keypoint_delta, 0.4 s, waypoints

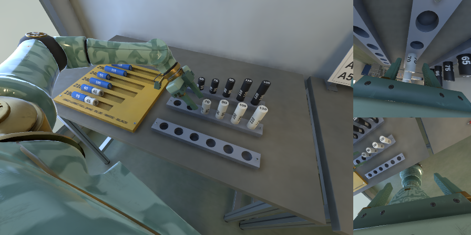R 271 110 109, 0 100 0, 79 0 -61, 110. L 76 399 391, 64 72 -27, 39 -1 92, 56. Base. Head 38 52. Camera 464, 0 79 62, 100 0 0

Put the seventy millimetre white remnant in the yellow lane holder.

R500500500 L516519496500499496499498497 B500500500 E500500
